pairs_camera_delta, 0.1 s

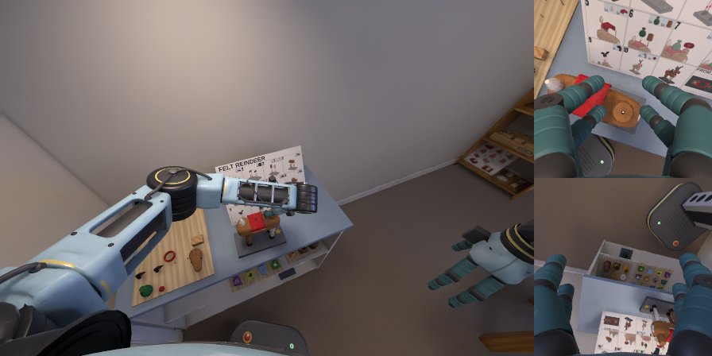R 412 203 385, -1 68 73, -80 43 -41, 112, tips 19 -66 131, 19 66 131, -19 66 131, -19 -66 131. L 12 95 659, -38 18 90, 79 -45 43, 38, tips 19 27 131, 19 -27 131, -19 -27 131, -19 27 131. Base. Camera 798, 0 -68 -73

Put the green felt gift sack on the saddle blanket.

R: thumb thumb_x=+0 thumb_y=+0 thumb_z=+0 index index_x=+0 index_y=+0 index_z=+0 middle middle_x=+0 middle_y=+0 middle_z=+0 ring ring_x=+0 ring_y=+0 ring_z=+0 | L: position x=-13 y=-12 z=-18 rotation rx=+0.4 ry=-1.6 rz=-1.6 grip=+11 thumb thumb_x=+0 thumb_y=+6 thumb_z=+0 index index_x=+0 index_y=-6 index_z=+0 middle middle_x=+0 middle_y=-5 middle_z=+0 ring ring_x=+0 ring_y=+5 ring_z=+0 | base forward=+0 left=+0 turn_left=+0.0
